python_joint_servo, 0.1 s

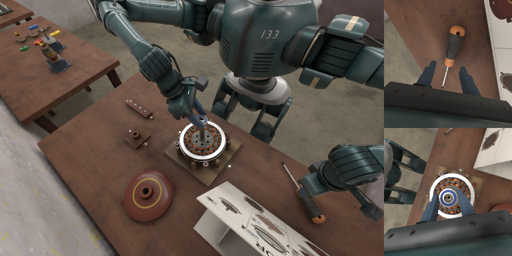R joints 112 29 -103 108 -51 63 -51, 356 3 196, -23 40 -88, 86 50 0, 39. L joints 120 86 -127 129 -92 89 97, 300 363 76, -10 5 -99, 81 -58 -12, 50. Torso joints 379. Base. Camera 604 220 623, -39 -41 -82, -64 77 -8
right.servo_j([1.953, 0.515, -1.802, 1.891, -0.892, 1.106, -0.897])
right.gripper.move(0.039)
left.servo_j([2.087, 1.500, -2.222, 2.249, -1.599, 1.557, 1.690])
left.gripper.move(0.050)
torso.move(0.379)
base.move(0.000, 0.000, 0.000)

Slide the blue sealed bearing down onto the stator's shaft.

right.servo_j([1.919, 0.513, -1.825, 1.903, -0.931, 1.070, -0.899])
right.gripper.move(0.000)
